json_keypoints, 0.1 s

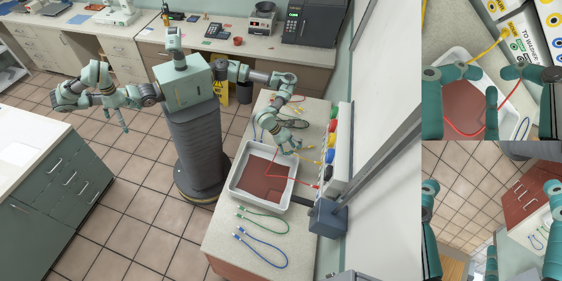R 218 -345 440, 0 0 -100, 57 82 0, 142, tips 0 -82 147, 71 41 147, -71 41 147. L 574 371 170, 57 48 -67, 52 42 74, 27, tips 0 21 133, 19 -11 132, -18 -11 133. Base. Camera 1023 -222 1132, -58 19 -79, 41 91 -8
{"right": {"points": [218.1, -345.2, 560.3, 171.9, -411.3, 440.1, 264.6, -278.4, 440.6], "thumb": [0.0, -81.8, 146.7], "index": [70.7, 40.8, 146.7], "middle": [-70.7, 40.8, 146.7]}, "left": {"points": [506.0, 312.6, 249.7, 586.1, 380.3, 186.9, 561.7, 360.9, 152.2], "thumb": [0.0, 21.1, 132.8], "index": [18.6, -11.0, 132.3], "middle": [-18.3, -10.8, 132.7]}, "base": [0.0, 0.0, 0.000]}

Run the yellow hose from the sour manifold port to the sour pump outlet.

{"right": {"points": [217.9, -345.3, 560.4, 171.7, -411.3, 440.1, 264.4, -278.3, 440.7]}, "left": {"points": [505.6, 320.5, 243.5, 583.1, 389.8, 179.2, 559.1, 369.3, 145.0], "thumb": [0.0, 21.0, 132.8], "index": [18.5, -10.9, 132.2], "middle": [-18.2, -10.8, 132.8]}, "base": [0.1, 0.1, 0.000]}
